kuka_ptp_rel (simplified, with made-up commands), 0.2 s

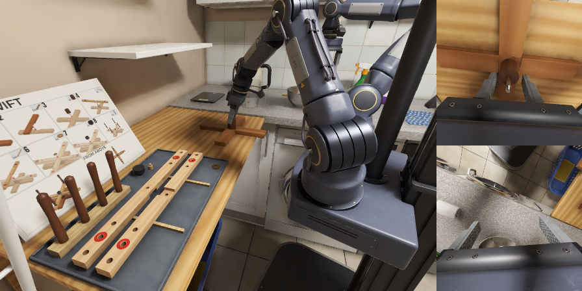R joints -17 -24 -22 106 -29 94 40, 240 -378 256, 0 0 -100, 72 70 0, 110. L joints -48 53 -18 82 -17 51 61, 505 -65 63, 24 7 -97, -27 96 0, 47. Torso joints 530. Base. Camera 30 700 401, 52 -72 -46, -81 -58 -1

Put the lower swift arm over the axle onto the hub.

L: PTP_REL {A1 0.25, A2 -3.44, A3 0.79, A4 -1.96, A5 0.08, A6 5.08, A7 -3.45}
